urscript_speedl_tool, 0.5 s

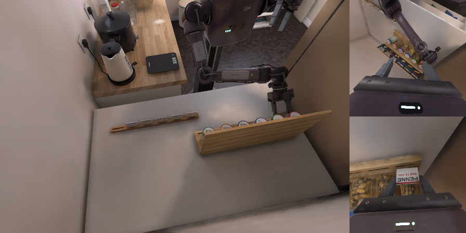R 534 784 456, 20 67 -71, 98 -9 19, 61. L 422 450 697, -30 76 -57, 78 54 32, 80. Base. Camera 862, -4 87 50, 100 4 0

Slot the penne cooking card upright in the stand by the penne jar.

speedl(in_tool([0.011, -0.003, 0.014, 0.00, 0.00, 0.00]), a=5) # right
rq_move(125) # right
speedl(in_tool([0.000, 0.000, 0.000, 0.00, 0.00, 0.00]), a=5) # left
rq_move(70) # left
set_base([0.000, 0.000, 0.000])
